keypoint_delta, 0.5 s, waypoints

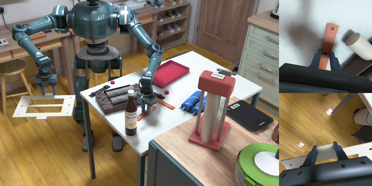R -499 991 1391, 0 100 -1, 100 0 6, 49. L 56 1085 1365, 0 100 0, -76 0 64, 27. Base. Camera 1099, 1 57 82, 100 -2 0

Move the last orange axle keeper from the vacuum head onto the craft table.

R500499501510501498490501497 L500500500485500512514499488 B500500500
